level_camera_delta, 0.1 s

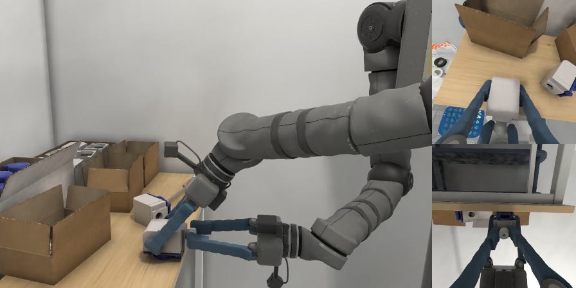R -31 342 689, -99 0 11, -11 19 -98, 23. L -101 349 695, -61 79 6, 10 0 99, 54. Camera 389, 1 23 97, 100 -2 0

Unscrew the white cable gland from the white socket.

R502500499500500500492 L500500500500500500490
